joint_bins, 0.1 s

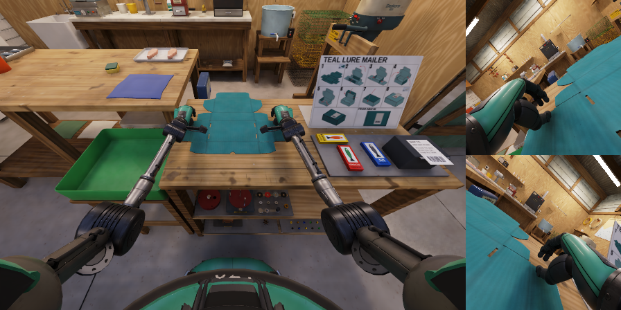R joints 36 9 -14 62 -11 -18 27, 736 -205 24, 61 -1 -79, 79 1 61, 16, tips 15 33 123, 23 65 125, 6 65 125, -10 40 66, -21 39 60. L joints 36 9 -16 62 -15 -19 32, 736 197 24, 62 1 -79, -79 0 -62, 17, tips 15 -33 123, 24 -65 126, 6 -65 125, -10 -40 66, -21 -39 60. Torso joints 286. Base. Head 0 46. Camera 113 0 496, 64 0 -77, 0 -100 0

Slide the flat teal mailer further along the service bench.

129 128 128 128 129 128 128 61 128 127 129 128 128 128 128 128 128 128 128 128 128 128 128 128 128 128 128 128 128 128 64 128 129 128 128 128 128 128 128 128 128 128 128 128 128 128 128 128 128 128 128 128
